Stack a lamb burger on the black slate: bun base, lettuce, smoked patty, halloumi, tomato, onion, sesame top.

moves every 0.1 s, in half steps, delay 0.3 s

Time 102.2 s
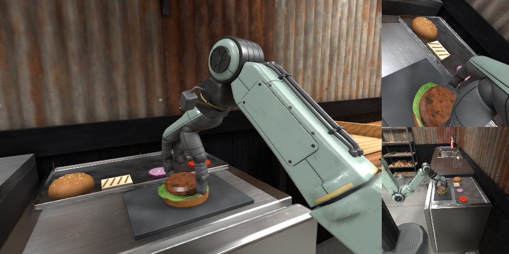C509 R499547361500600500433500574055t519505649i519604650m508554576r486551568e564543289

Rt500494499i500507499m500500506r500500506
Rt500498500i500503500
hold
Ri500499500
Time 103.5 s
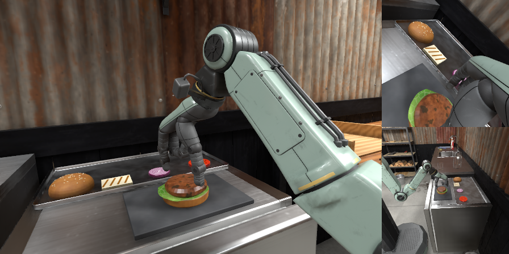C509 R494539364500600500437500578059t519502649i519608650m508553589r486549580e555540297

R421504539502534501500t502510484i502492486
R421508539502534501500t502508484i501497492
R421512541502534501500i501498494
R427516537502530501500
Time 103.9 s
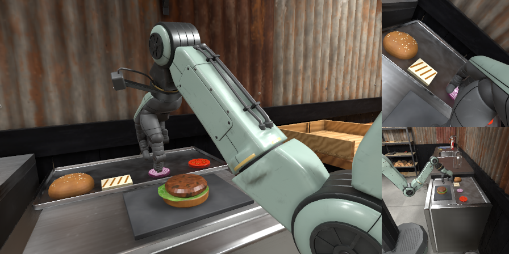C509 R476538373500600499459501591038t520516642i520593639m508553589r486549580e540534305

R434514533502524501500t500501499
R450510526502516501500t501500499
R465508519502510501500t501500500
R483504511t499500500
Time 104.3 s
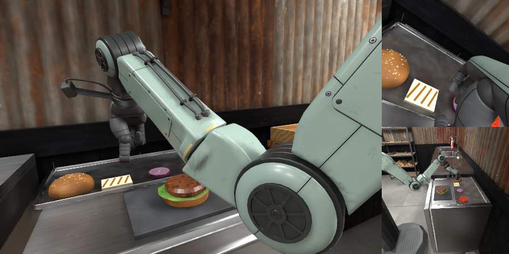C509 R459540382500600499482501598030t522522629i522590631m508553589r486549580e527526310

R495502502t499500500
hold
hold
R503514499497488501500
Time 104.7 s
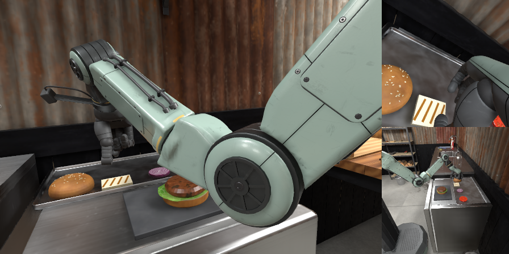C509 R452542385501600500488500599030t522523629i522590630m508553589r486549580e523523311

R503528497496476500500
R504534495496470499500
R505534493496470499500
R504536495496474500500
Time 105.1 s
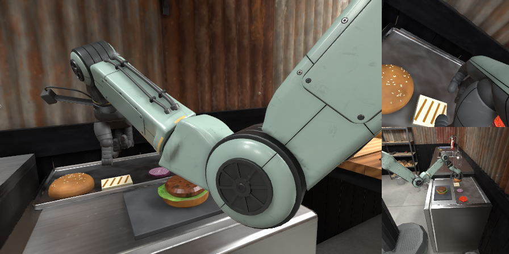C509 R452544385500600499482501598029t522523628i522590630m508553589r486549580e525525311

R503538497496482500500
R501532498498492499500
R500522500498498499500
R500516500493500497500
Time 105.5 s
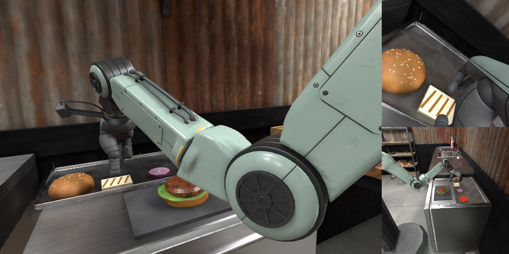C509 R453552383502600496462505592029t522523628i522590630m508553589r486549580e530527310

R499512502489500496500
R496506511
R493506519
R490506522500500500500
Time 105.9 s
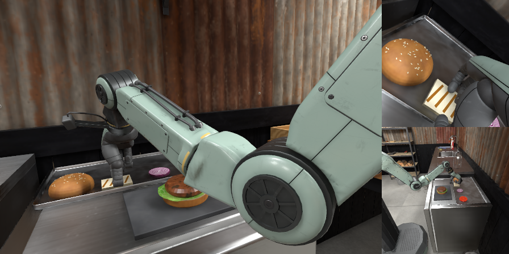C509 R453556383504600492460509591029t522523628i522590630m508553589r486549580e530526312

R489504524
R490506526504500501500i499503502
R491508524507500503500i499504502
R495508513511500504500
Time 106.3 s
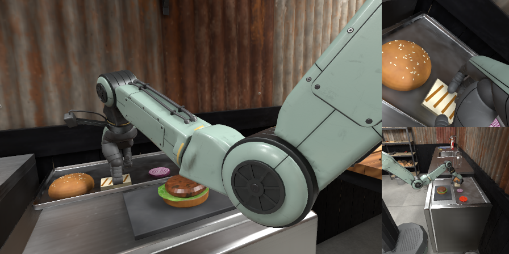C509 R451557387504599490460510591028t522523628i522588629m508553589r486549580e527524315

R499510502517502506500t501502500i500501501
R501512498517502506500t500501500i500499500
R499512497515500506500t500503500i500496500m500500498r500500498
R493510497t500501500i500499501m500500501r500499500
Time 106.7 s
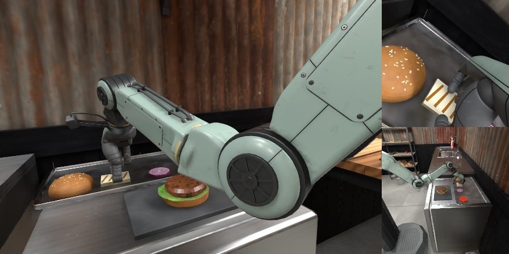C509 R450557391501600498459502591029t522523628i522589630m508553589r486549580e529526313

R484508496502500501500t500503500i500499501m500500499
R482508497t501500500i499501501m500500501r500500501
R484506496
Rt500499500i499502502
